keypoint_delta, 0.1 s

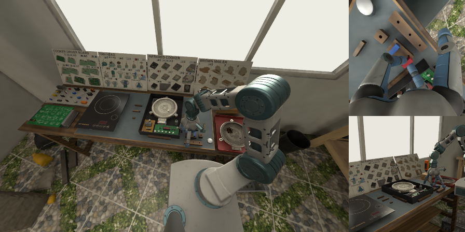R 92 690 357, -2 100 -6, -99 -1 13, 7, tips 0 -13 157, 102 0 154, 0 14 157, -100 0 155. Base. Head 3 55. Camera 761, 0 82 57, 100 0 0

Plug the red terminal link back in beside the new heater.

R495472502493500501507500499t500510495i498500501m500483490r503500502 B500500500 E500499
